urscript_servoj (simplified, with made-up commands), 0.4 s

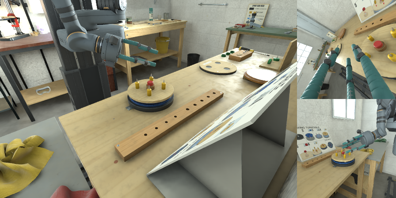R joints -55 119 57 135 44 79 -22, 426 130 997, 58 76 -31, 74 -65 -20, 50. Torso joints 818. Base. Camera 911 -285 1213, -66 53 -54, 64 77 -3
servoj([-0.9531, 2.0841, 0.9876, 2.3630, 0.7738, 1.3750, -0.3758])
rq_move(155)
set_torso([0.818])
set_base([0.000, 0.000, 0.0000])

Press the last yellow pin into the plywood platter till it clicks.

servoj([-1.2670, 2.0656, 0.6298, 2.4965, 1.0753, 1.2316, -0.1042])
rq_move(115)
set_base([0.000, 0.000, -0.0001])
